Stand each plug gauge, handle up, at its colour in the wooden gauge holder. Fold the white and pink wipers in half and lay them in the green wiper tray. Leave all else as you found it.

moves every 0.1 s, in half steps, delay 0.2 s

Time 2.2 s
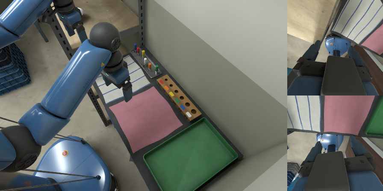C557 R476624334500600500573500432094e429589273 L428618399500600500573500432094e367584353

hold
B502499495
B506495484
B512491468
B518486454
B523483442
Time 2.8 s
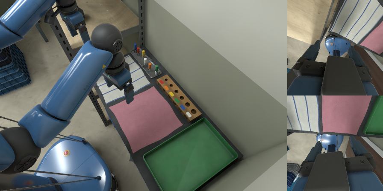C557 R479624330500600500571500429094e431589272 L433618397501600500571500429094e370584353

B526480435
B527479431
B526479432
B524481436
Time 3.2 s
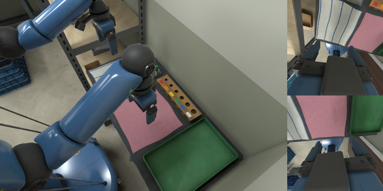C557 R500625311500600500557500418094e440589263 L467618385500600500557500418094e393584353

B520484444
B516487455
B511491469
B506496485
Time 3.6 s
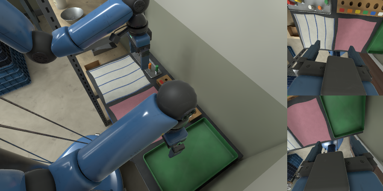C557 R516625286499600500540500408094e448589250 L497618365500600500540500408094e421584348

hold
hold
hold
hold
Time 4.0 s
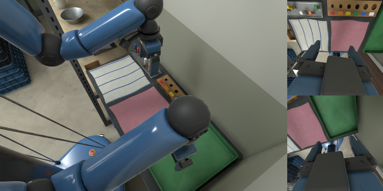C557 R519625281500600500536500407094e450589246 L503618360500600500536500407094e428584345

hold
hold
hold
hold
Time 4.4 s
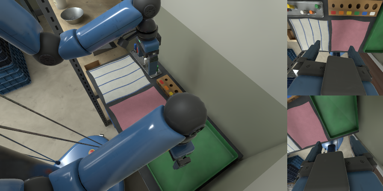C557 R518624281500600500537500407094e450589246 L502618361500600500537500407094e428584345

hold
R493496503503492496462 L502498529503496495460
R489494504505482495500 L507496558504494491460
R482494507506474491500 L512496584507490487460
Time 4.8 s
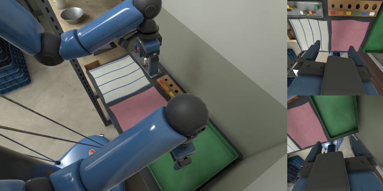C557 R518624281500600500537500407094e450589246 L503618361501600500537500407094e428584345

R480492508508468489500 L514498601507488483460
R478492508510466490500 L514502611510488482460
R478490508510466490500 L513504609510488482467
R478490510508466489500 L512504592507488485500
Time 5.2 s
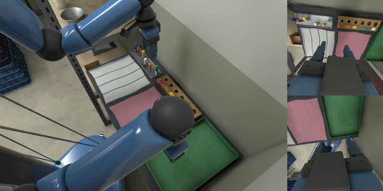C557 R514623283506600507556502417063e445590244 L506618381511599505544500410054e428584350

R478490510508466489500 L509504569506490489500
R478492508510468490500 L507502538505496493500
R478492508510468490500
R482492507508472489500
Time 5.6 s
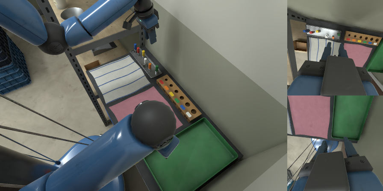C557 R509621285511598516576502435056e438591240 L508619399520597511551500414027e428583356

R485492505505478493500
R491496502503488496500
hold
hold
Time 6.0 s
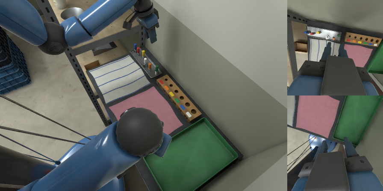C557 R506619286514596523587500450056e432591237 L508619399521597512550500414027e428583356

hold
R500500500
R500506500e500508500 L498506500e500508500
R500518500e500520500 L498518500e500520500
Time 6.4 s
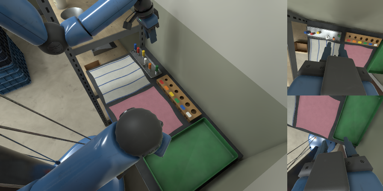C557 R506619286514596524587499451056e432591237 L508619400521597512550500414027e428583356

R500532500e500534500 L500532500e500534500
R500542500e498540500 L500542500e500542500
R500552500e496542497 L500552500e498544500
R500550500e496542497 L500550500e498542500
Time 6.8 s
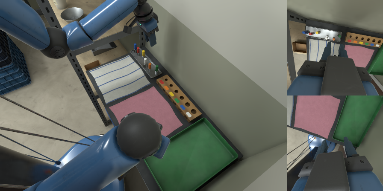C557 R506625286514596524587499451056e432595237 L508624399521597512550500414027e428587356

R498542500e498542500 L500544500e500542500
R498538500e500542500 L500538500e500540500
R500538500e500540500 L500538500e500540500
R500538500e500540500 L500538500e500540500
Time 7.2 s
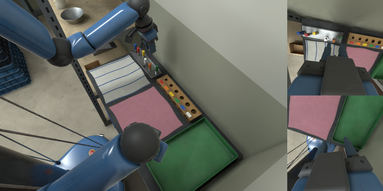C557 R506635286514596524587499451056e431604236 L508635399521597512550500414027e427596356

R500540500e500540500 L500540500e500540500
R500540500e500540500 L500538500e500540500
R500540500e500540500 L500538500e500540500
R500540500e500540500 L500540500e500540500
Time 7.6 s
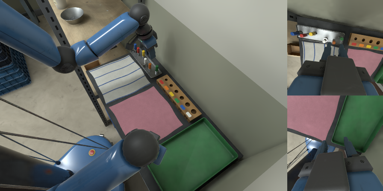C557 R506644286514596524587500451056e431613236 L508644400521597512550500414027e427605356

R500536500e500540500 L500538500e500540500
R500528500e504540503 L498528500e502540500
R500516500e504530503 L500514500e502528500
L500504500
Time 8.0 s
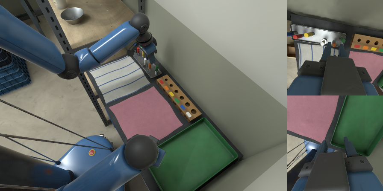C557 R506653286514596524587499451056e431622236 L508652399521597512550500414027e427614356

hold
hold
hold
hold
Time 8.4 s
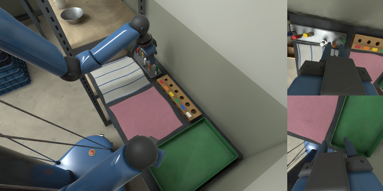C557 R506654286514596524587499451056e432625237 L508653400521597512550500414027e428618356

R500500500 L498520502
L496540501
L496546501
L498538502
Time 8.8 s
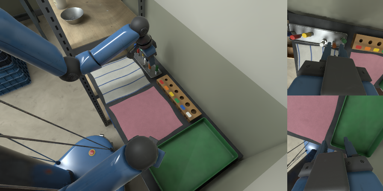C557 R506654286514596524587500451056e432625237 L508656400521597512550500414027e427618356

L500522500
hold
hold
L500500500500498500480
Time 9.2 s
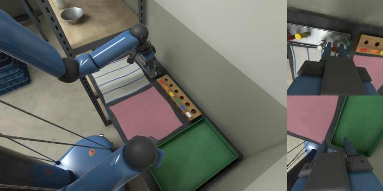C557 R506654286514596523587499451056e432625237 L507663400521597512550500414027e426619355

hold
hold
hold
hold
